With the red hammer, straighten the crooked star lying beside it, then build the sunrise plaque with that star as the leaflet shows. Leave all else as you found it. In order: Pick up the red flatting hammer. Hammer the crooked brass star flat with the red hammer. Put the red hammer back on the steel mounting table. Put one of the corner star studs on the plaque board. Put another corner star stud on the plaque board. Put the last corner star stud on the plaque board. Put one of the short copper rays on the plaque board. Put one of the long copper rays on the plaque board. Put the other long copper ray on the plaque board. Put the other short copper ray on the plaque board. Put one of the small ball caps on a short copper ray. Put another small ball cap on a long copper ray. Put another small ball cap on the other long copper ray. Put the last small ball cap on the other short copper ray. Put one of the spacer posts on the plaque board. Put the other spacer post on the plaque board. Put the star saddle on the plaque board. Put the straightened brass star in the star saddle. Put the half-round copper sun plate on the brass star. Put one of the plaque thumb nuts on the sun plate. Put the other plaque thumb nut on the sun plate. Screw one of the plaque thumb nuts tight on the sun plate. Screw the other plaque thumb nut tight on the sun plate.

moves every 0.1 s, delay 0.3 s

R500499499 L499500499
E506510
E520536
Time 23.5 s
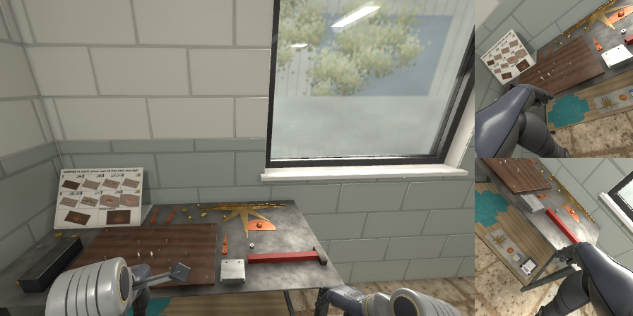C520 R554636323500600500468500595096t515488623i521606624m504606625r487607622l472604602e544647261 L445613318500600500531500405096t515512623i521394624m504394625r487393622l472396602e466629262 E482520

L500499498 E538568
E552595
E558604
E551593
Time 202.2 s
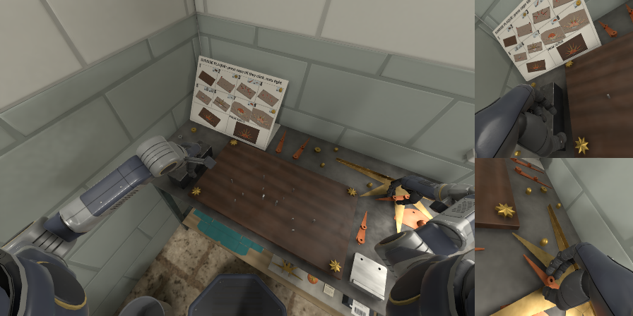C553 R641665328497600501469498595026t515526625i524567626m505567626r491541560l479539554e587617268 L461634339499600500484500401021t515478624i515428625m507457574r490460566l479461560e394607271 E500553

Rr500500502
Rr500500502
Rr500500502l500500501
R500497499r500500502
R500489499
R499479498
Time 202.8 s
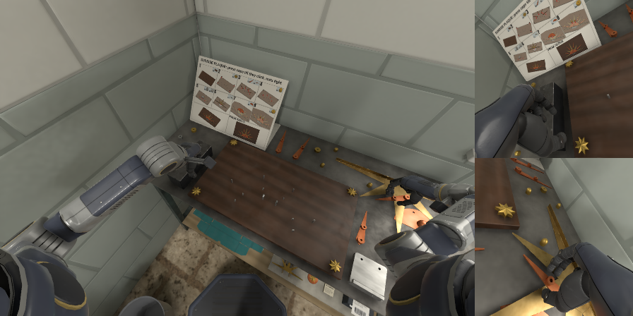C553 R641665328497600501469498595029t515525625i524569626m506569626r490540564l479538559e587617268 L461634339499600500484500401021t515478624i515428625m507457574r490460566l479461560e394607271 E500553

R498476498
R499478499
R500487499
R499495499
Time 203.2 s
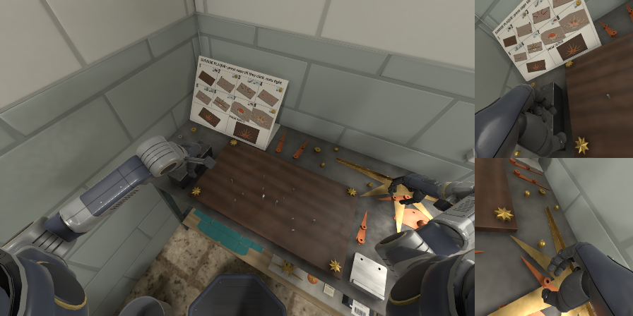C553 R641659327497600501469498595029t515525625i524569626m506569626r490540566l479539559e587616268 L461634339499600500484500401021t515478624i515428625m507457574r490460566l479461560e393607271 E500553

hold
hold
R500502499500504500500
R500504499500508500500
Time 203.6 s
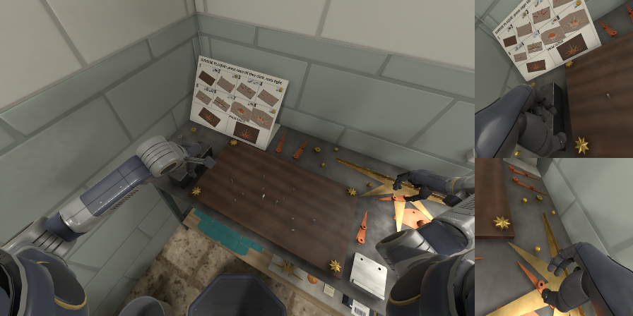C553 R641655327497600501469498595029t515525625i524569626m506569626r490540566l479539559e587616268 L461634339499600500484500401021t515478624i515428625m507457574r490460566l479461560e394607271 E500553

R499507499500512500500
R499510499500515500500
R499513499500514500500
R499516499500511499500t500501500i500499500m500499500
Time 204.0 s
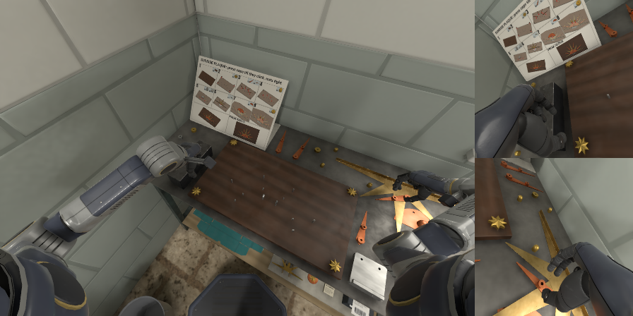C553 R641657327497600501480498598029t515525625i524569626m506569626r490540566l479539559e584618268 L461634339499600500484500401021t515478624i515428625m507457574r490460566l479461560e394607271 E500553

R499516500500507499500t500506499i500497500m500496499r500500499l500501500
R499513499t500502500m500497500r500499500
R500507499t500507498i499496499m500496498r500500499
R500502499t499499500i500499500m501500500r500500501
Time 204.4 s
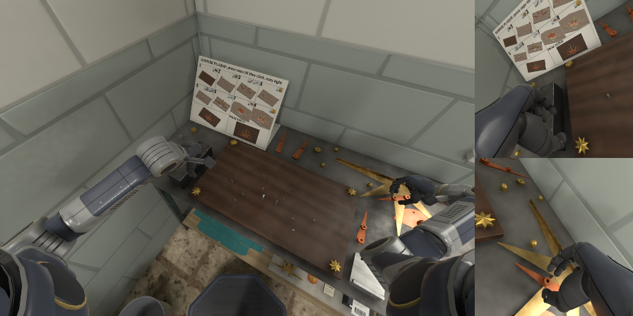C553 R641664327498600502496498600026t515527624i524568626m506568626r490540566l478539559e579622266 L461634339499600500484500401021t515478624i515428625m507457574r490460566l479461560e394607271 E500553

Rt499498500m500501500
Rt499500501i500497500m500497501
Rt499501501i500495500
Rt500502501i500495500m500495500
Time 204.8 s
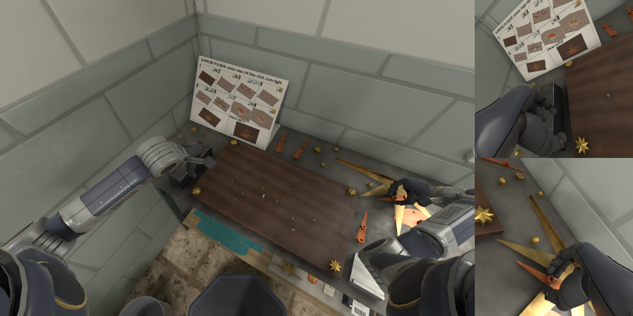C553 R641665327498600502497498600020t515530623i524566625m507566625r490540566l478539559e579622266 L461634339499600500484500401021t515478624i515428625m507457574r490460566l479461560e394607271 E500553

Rt500504500i500495500m500495500
Rt500505500i500495500m500495500
Rt500505500i500495500m500495500
Rt499500500i500498500m500494500
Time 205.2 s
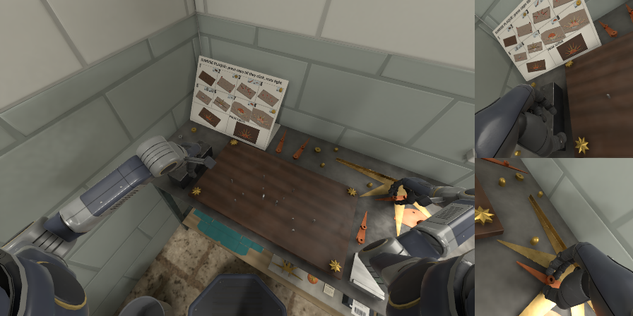C553 R641665327498600501497498600014t515531625i524560626m506561625r490540566l478539559e579622266 L461634339499600500484500401021t515478624i515428625m507457574r490460566l479461560e394607271 E500553

Ri500500499m500494499
Rm500493499
Rt500508498i499497499m500497498r500500499
Rt501516496i499493499m499494497r500500497l501500498
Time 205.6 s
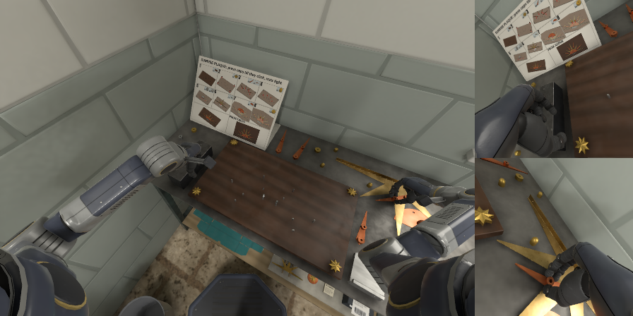C553 R641665328498600502497498600011t515531625i524557626m506557626r490540566l478539559e579622266 L461634339499600500484500401021t515478624i515428625m507457574r490460566l479461560e394607271 E500553

Rt502524492i498490497m499491495
Rt502524492i498490497m499489495r500500497l501500497
Rt502522492i498489496r500500497
Ri498488495r500500497l500500498
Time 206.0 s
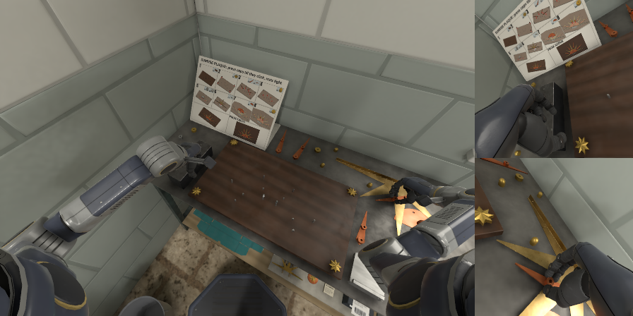C553 R641665328498600502497498600008t515533625i524557626m506557626r490540564l479540558e579622266 L461634339499600500484500401021t515478624i515428625m507457574r490460566l479461560e394607271 E500553

R500500499500500500500r500500497l500500498
hold
Rm499489494r500501497l500501498
hold
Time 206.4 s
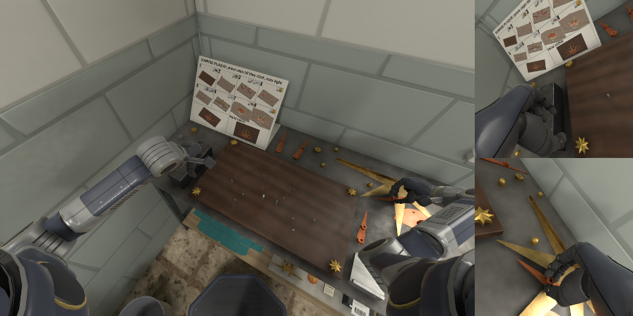C553 R641665328498600502497498600007t515534624i525556626m506556626r490540561l479540555e579622266 L461634339499600500484500401021t515478624i515428625m507457574r490460566l479461560e394607271 E500553

R500499499r500501498l500501498
hold
Rt503519493r499501498l500501498
hold
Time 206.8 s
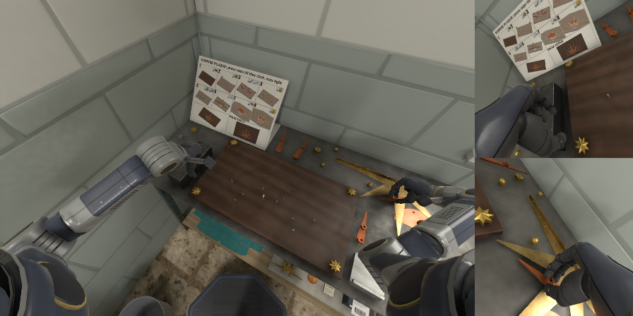C553 R641665327498600502497498600006t515535624i525556625m506557626r490541558l478541553e579622266 L461634339499600500484500401021t515478624i515428625m507457574r490460566l479461560e394607271 E500553

Rm500489495
Rt501509497i498495498m500495497
Rt499500500i500501500m499500500r501500501l500499501
Rt500498500i500502500m499502500
Rt500498500i500503500m500503500
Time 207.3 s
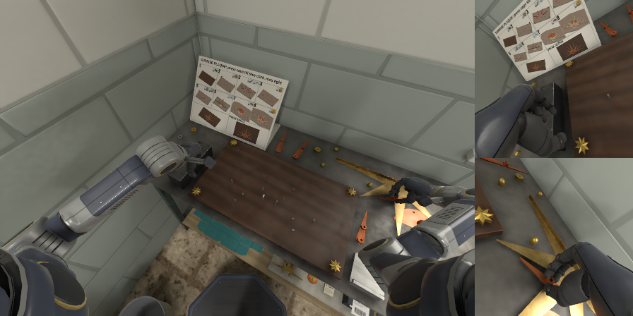C553 R641665327498600502497498600006t515535624i525556625m506557626r490542556l478542551e579622266 L461634339499600500484500401021t515478624i515428625m507457574r490460566l479461560e394607271 E500553

Rt500497500i500503500m500504500
Rt500492500i500509500m500510500r500499502l501500502
Ri500510500m500510500r499499504l501499504
Ri499507500m501507500l500499503
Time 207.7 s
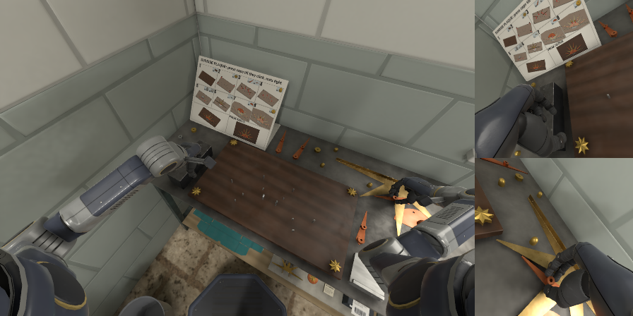C553 R641665327498600502497498600012t515532624i525559625m505560626r491542557l478541552e579622266 L461634339499600500484500401021t515478624i515428625m507457574r490460566l479461560e394607271 E500553

Ri499503500
Rm501500499r500500502l500500502
hold
Rr500500502
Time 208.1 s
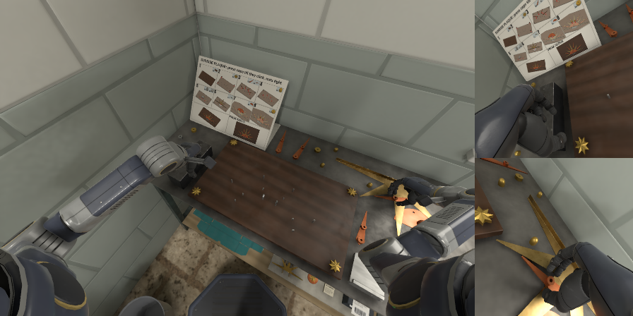C553 R641665327498600502497498600029t515525624i524569625m506569625r490541562l478540556e579622266 L461634339499600500484500401021t515478624i515428625m507457574r490460566l479461560e394607271 E500553

Rr500500502l500500502
Rr500500502
R499493499r500500502
R499483498r500500502l501500501
R499477498
R499476498500500501500l501499501
R499483499
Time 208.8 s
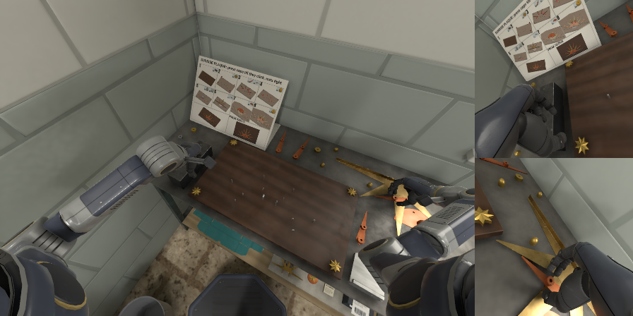C553 R641663327498600502497498600029t515525624i524569625m506569625r490541565l478540559e579622266 L461634339499600500484500401021t515478624i515428625m507457574r490460566l479461560e394607271 E500553

R500492499
R499498499
hold
hold
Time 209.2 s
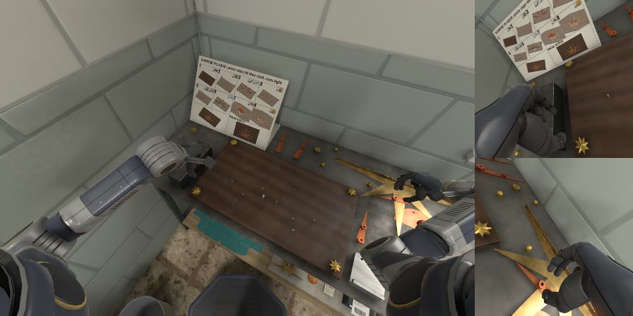C553 R641655327497600502497498600029t515525624i524569625m507569625r490540566l479539560e580621267 L461634339499600500484500401021t515478624i515428625m507457574r490460566l479461560e394607271 E500553

R500502499500502500500
R500507499500506499500
R500512500500510499500
R500517500501511499500t500501500i500499500
R499519500501508500500t501503500m500499500
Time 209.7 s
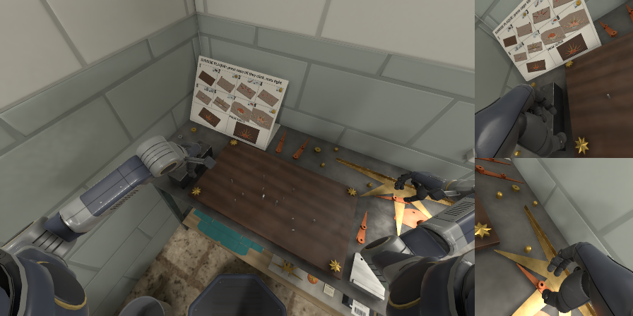C553 R641656327498600502499498600029t515525624i524569625m507569625r490540566l479539560e579622266 L461634339499600500484500401021t515478624i515428625m507457574r490460566l479461560e394607271 E500553

R499518499500504500500t501510498i499495499m500496499r500500498l500501498
R500512499t501504499i500498500m500499500r500499500l500500499
Rt501509498i499495499m500496499r500500498l500500498
Rt499496501i500501500m500500501r500500501l500500501
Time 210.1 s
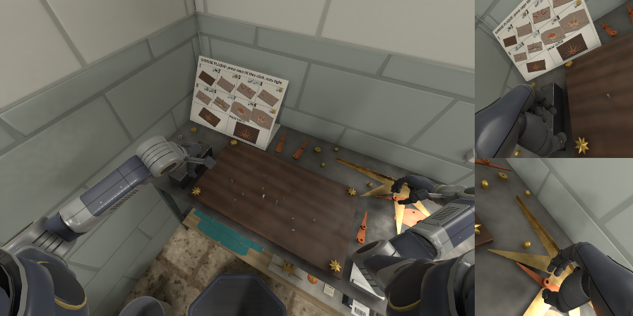C553 R641663327498600503512498599026t515526624i524568625m506568625r490540566l479539560e575624264 L461634339499600500484500401021t515478624i515428625m507457574r490460566l479461560e394607271 E500553

Rt499500501i500497500m500497501
Rt499499502m500497501
Rt499501501m500495500
Rt500503501i500496501m500495500
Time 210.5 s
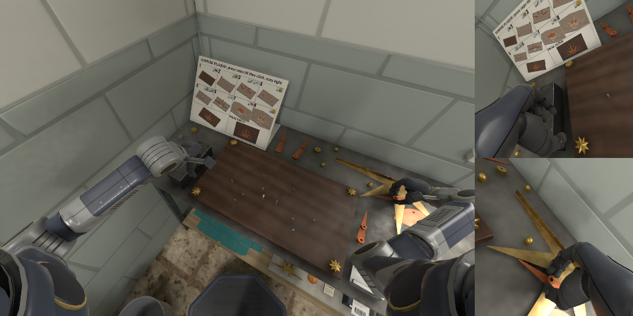C553 R641665327499600502513498599017t516533623i523564625m507565625r490540565l479539559e575624264 L461634339499600500484500401021t515478624i515428625m507457574r490460566l479461560e394607271 E500553

Rt500504500i500496500m500495500
Rt500505500i500495500m500495500
Rt500502499i500498499m500499499
Rt500510497i499496499m499496498r500500499l500500499
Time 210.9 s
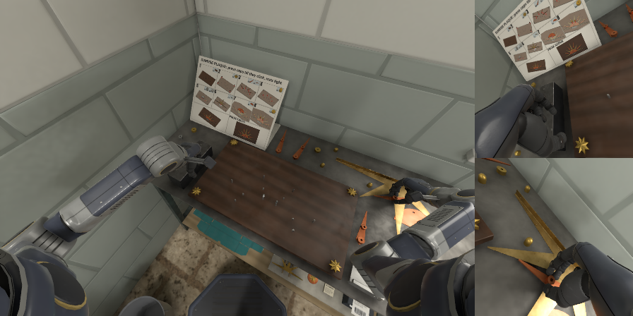C553 R641665327499600502513498599012t516534625i523561626m507560626r490540566l478539560e575624264 L461634339499600500484500401021t515478624i515428625m507457574r490460566l479461560e394607271 E500553

Rt501518493i499493497m499493496r500500497l501500497
Rt502522492i498490497m499490496
Rt502520492r500500497l501501497
Rt502519493r500500497l501500498
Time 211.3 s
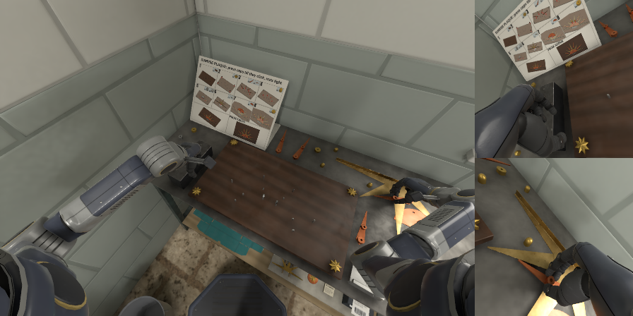C553 R641665327499600502513498599009t515535625i523559626m506559625r490540565l478539559e575624264 L461634339499600500484500401021t515478624i515428625m507457574r490460566l479461560e394607271 E500553

Rm500490495l500500498
Rt502513496i499493498m500493497l500500499
Rt500504499i500498499m500498499r500500501l500500501
Rt500499500i500501500m500501500
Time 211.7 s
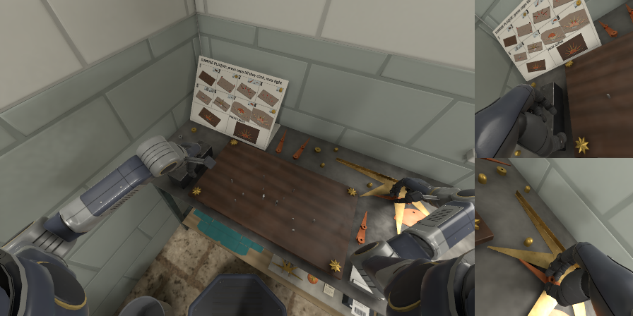C553 R641665328499600502513498599007t515536624i523558626m506559626r490540561l479540555e575624264 L461634339499600500484500401021t515478624i515428625m507457574r490460566l479461560e394607271 E500553

Rt500498500i500503500m500503500
Rt500497500i499503500m500504500
Rt500495500i500505500m500504500
Rt500489500i500509499m500508500r500500502l500500502
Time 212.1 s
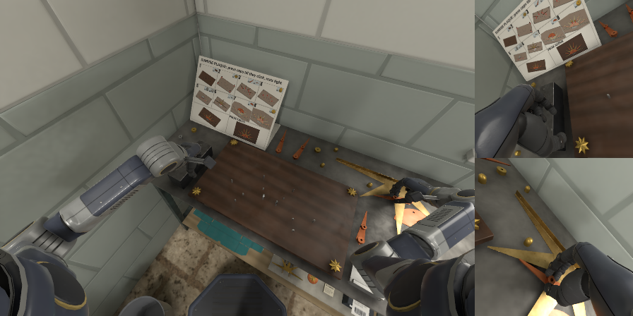C553 R641665328499600502513498599010t515535624i524560626m506560625r490540562l479540556e575624264 L461634339499600500484500401021t515478624i515428625m507457574r490460566l479461560e394607271 E500553

Rt500487500i500507500m500506500
Rt500487501i500504500r500500502
Rt500490501r500500502l500500502
hold
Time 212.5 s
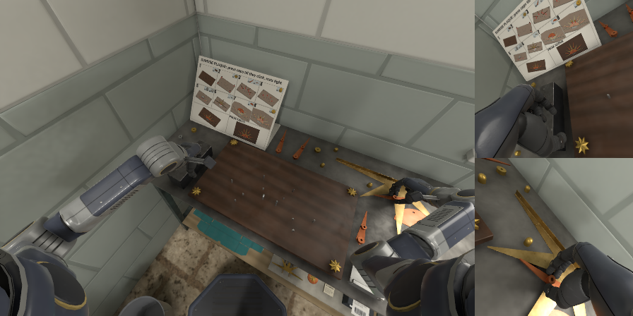C553 R641665327499600502513498599022t515530624i524567625m506567625r490540563l479540557e575624264 L461634339499600500484500401021t515478624i515428625m507457574r490460566l479461560e394607271 E500553

hold
R500498499t500497500
R500488499t500499500
R500477499
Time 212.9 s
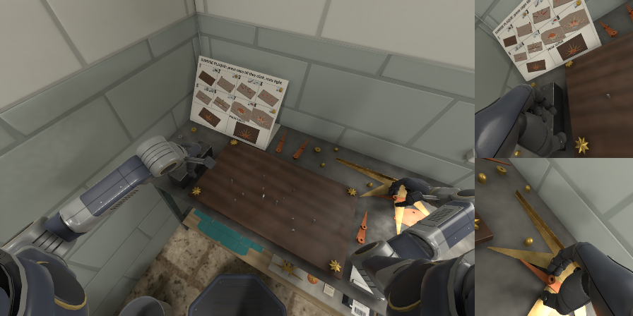C553 R641665327499600502513498599033t515521624i524569626m506569625r490540565l478540559e575624264 L461634339499600500484500401021t515478624i515428625m507457574r490460566l479461560e394607271 E500553

R500473499500501500500t500504500
R500477499t500505500
R500487499
hold
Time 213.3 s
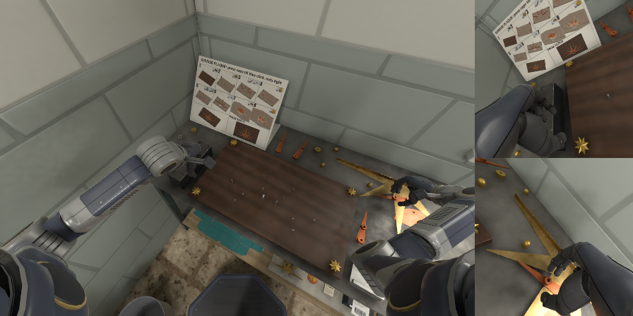C553 R641659327499600502513498599034t515520624i524569626m506569625r490540566l478540559e576624265 L461634339499600500484500401021t515478624i515428625m507457574r490460566l479461560e394607271 E500553

hold
R499500499
R499506500500502500500
R499513500501504500500
R499517500501504500500
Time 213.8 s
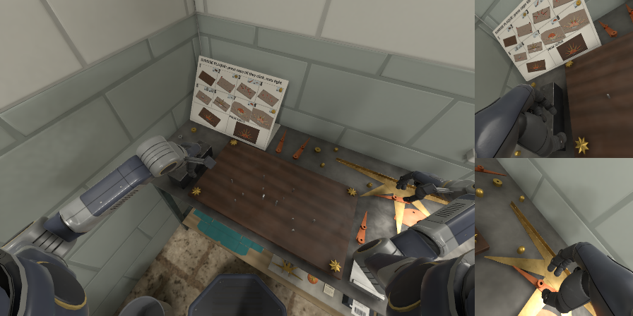C553 R641655327498600502514498599030t515524624i524569626m506569625r490540566l478540559e576623266 L461634339499600500484500401021t515478624i515428625m507457574r490460566l479461560e394607271 E500553

R500518501500503500500t500503500i500497500m500497500
R500517500t500504499i500497499m500497499
R499513499t500502500i500498500m500498500
R499506499t500504499i500497499m500498499
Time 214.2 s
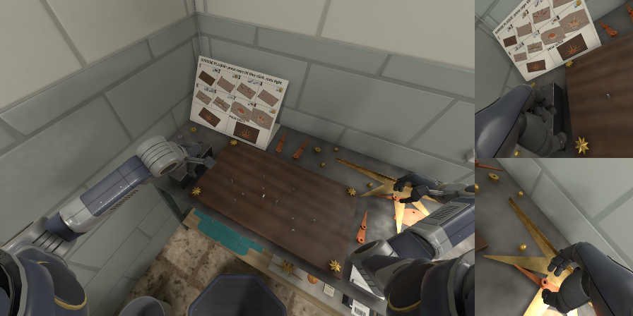C553 R641661328498600503518498598029t515525624i524569626m506569625r490540566l478540559e574624265 L461634339499600500484500401021t515478624i515428625m507457574r490460566l479461560e394607271 E500553

Rt501510498i499494499m500495499r500501498l501500498
Rt501517495i499491498m500492497r500500497
Rt501512497i499494499m500494498r500500497l501500497
Rt501511496i500494498m500494498r500500497
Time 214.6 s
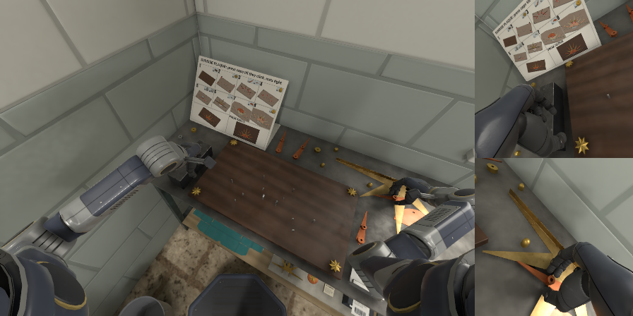C553 R641665328498600502519498598022t515528624i523565625m506566625r490540566l478540559e574625264 L461634339499600500484500401021t515478624i515428625m507457574r490460566l479461560e394607271 E500553

Rt500510497r500500497l500500498
Rt500511497i499493498m500493498r500500497l500500498
Ri499493498r500500497l500500498
Rt501512496i499492498m500492497l500501498
